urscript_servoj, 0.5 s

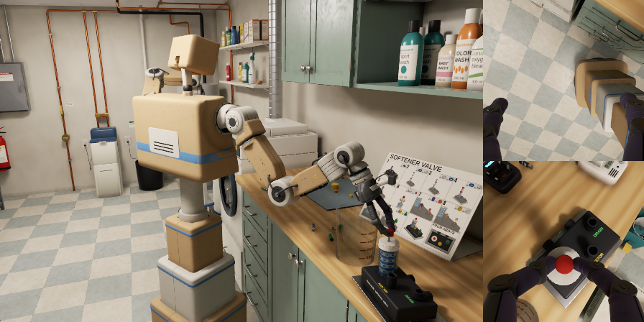R joints 0 35 86 97 9 -99 83, 37 -816 187, 2 -54 -84, -100 -4 0, 16, tips 0 -15 146, 0 17 146. L joints 132 48 -122 106 -84 26 -129, 365 367 276, 0 0 -100, 0 -100 0, 126, tips 0 75 146, 0 -74 147. Torso joints 617. Base. Camera -915 -1147 642, 71 66 -26, 68 -74 -2
servoj([0.0037, 0.6071, 1.5036, 1.6980, 0.1572, -1.7308, 1.4467]) # right
rq_move(223) # right
set_thumb([0.000, -0.015, 0.146]) # right
set_index([0.000, 0.017, 0.146]) # right
servoj([2.3080, 0.8385, -2.1268, 1.8462, -1.4678, 0.4538, -2.2458]) # left
rq_move(0) # left
set_thumb([0.000, 0.075, 0.146]) # left
set_index([0.000, -0.074, 0.147]) # left
set_torso([0.617])
set_base([0.000, 0.000, 0.0000])

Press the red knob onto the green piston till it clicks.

servoj([0.0008, 0.6169, 1.5057, 1.7070, 0.1580, -1.7494, 1.4458]) # right
rq_move(253) # right
set_thumb([0.000, -0.004, 0.141]) # right
set_index([0.000, -0.001, 0.138]) # right
set_base([0.000, 0.000, 0.0005])
